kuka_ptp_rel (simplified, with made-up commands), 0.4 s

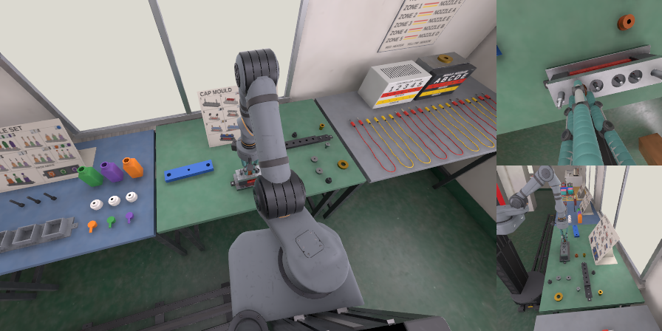R joints -22 16 46 127 -3 7 -32, 498 89 100, 1 0 -100, 60 -80 0, 24. Torso joints 872. Base. Head -8 57. Camera 9 160 893, 54 -7 -84, -13 -99 0

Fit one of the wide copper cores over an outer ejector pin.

PTP_REL {A1 -0.09, A2 0.10, A3 0.81, A4 -0.14, A5 0.01, A6 -0.78, A7 0.37}
GRIP(18.3)
